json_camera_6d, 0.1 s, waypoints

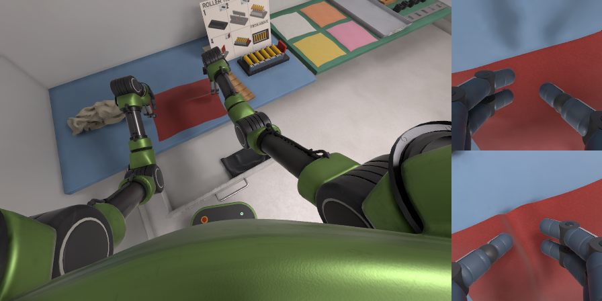R -61 -330 897, 0 42 91, 14 90 -41, 26, tips 0 -22 145, 12 21 147, -12 21 147. L -360 -197 840, 0 42 91, -3 -91 42, 24, tips 0 21 145, 12 -20 147, -12 -20 147. Base. Head -9 66. Camera 1544, 0 -41 -91
{"right": {"position": [-0.061, -0.330, 0.897], "rotation": [0.990, -0.130, 0.058, 0.142, 0.899, -0.413], "gripper": 0.026, "thumb": [0.000, -0.022, 0.145], "index": [0.012, 0.021, 0.147], "middle": [-0.012, 0.021, 0.147]}, "left": {"position": [-0.360, -0.197, 0.840], "rotation": [-1.000, 0.025, -0.010, -0.026, -0.909, 0.417], "gripper": 0.024, "thumb": [0.000, 0.021, 0.145], "index": [0.012, -0.020, 0.147], "middle": [-0.012, -0.020, 0.147]}, "base": [0.000, 0.000, 0.000], "head": [-0.149, 1.149]}

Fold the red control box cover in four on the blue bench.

{"right": {"position": [-0.061, -0.328, 0.905], "rotation": [0.990, -0.130, 0.057, 0.142, 0.903, -0.405], "gripper": 0.030, "thumb": [0.000, -0.025, 0.145], "index": [0.012, 0.023, 0.147], "middle": [-0.012, 0.023, 0.147]}, "left": {"position": [-0.361, -0.198, 0.847], "rotation": [-1.000, 0.025, -0.009, -0.026, -0.905, 0.425], "gripper": 0.030, "thumb": [0.000, 0.024, 0.146], "index": [0.012, -0.023, 0.147], "middle": [-0.012, -0.023, 0.147]}, "base": [-0.001, 0.000, -0.001], "head": [-0.141, 1.146]}
